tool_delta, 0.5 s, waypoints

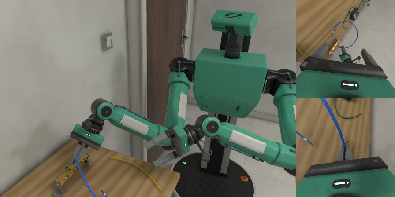R -261 595 650, -46 73 -50, -88 -45 14, 5. L 18 530 609, -89 35 -30, -25 -91 -32, 110. Camera 721, 0 47 88, 100 0 0

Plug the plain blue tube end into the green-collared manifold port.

R496524499500511540495 L500500500
